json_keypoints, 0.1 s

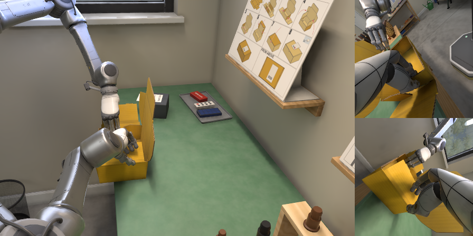R 545 -44 904, 49 20 -85, 1 97 23, 36, tips 14 25 134, 25 77 136, 6 77 135, -11 77 131. L 510 190 854, 9 -2 -100, 12 99 0, 0, tips 17 -40 134, 24 -54 135, 6 -56 134, -11 -55 132. Base. Camera 445 -803 1495, 28 82 -51, 95 -30 3
{"right": {"points": [486.8, -67.3, 1005.8, 544.7, -71.1, 897.1, 545.4, -16.5, 910.1], "thumb": [14.3, 24.9, 134.2], "index": [25.1, 77.5, 135.5], "middle": [6.4, 77.0, 135.0], "ring": [-10.9, 77.0, 131.3]}, "left": {"points": [499.2, 191.7, 973.1, 511.0, 199.8, 853.6, 508.6, 180.0, 853.7], "thumb": [16.9, -40.3, 134.1], "index": [24.0, -54.3, 134.9], "middle": [6.0, -56.3, 133.8], "ring": [-11.2, -55.4, 132.4]}, "base": [0.0, 0.0, 0.000]}

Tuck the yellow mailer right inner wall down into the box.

{"right": {"points": [483.4, -59.1, 997.1, 546.3, -67.3, 891.3, 546.9, -11.5, 902.7], "thumb": [14.2, 24.7, 133.8], "index": [25.1, 78.5, 135.5], "middle": [6.5, 77.3, 135.0]}, "left": {"points": [516.2, 189.5, 967.6, 517.4, 199.0, 847.6, 515.2, 179.2, 847.7], "thumb": [16.9, -54.3, 130.1], "index": [22.8, -47.9, 132.4], "middle": [5.8, -55.1, 133.8], "ring": [-11.0, -50.5, 130.3]}, "base": [-0.1, -0.1, 0.000]}
